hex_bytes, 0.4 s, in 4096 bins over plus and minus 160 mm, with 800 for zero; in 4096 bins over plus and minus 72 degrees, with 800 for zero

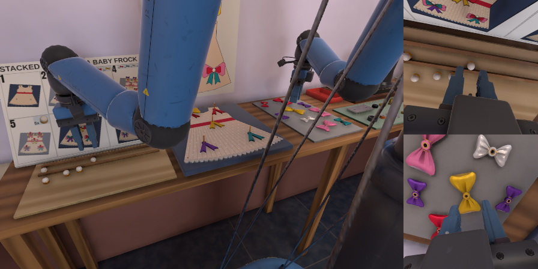R 391 327 868, -1 100 0, -57 -1 -82, 36. L -325 328 520, 1 100 0, 93 -1 36, 24. Base. Camera 389, 0 50 87, 100 1 0

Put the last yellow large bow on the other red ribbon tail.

8537BA8058088038199D7800800800800800800BF7800800800
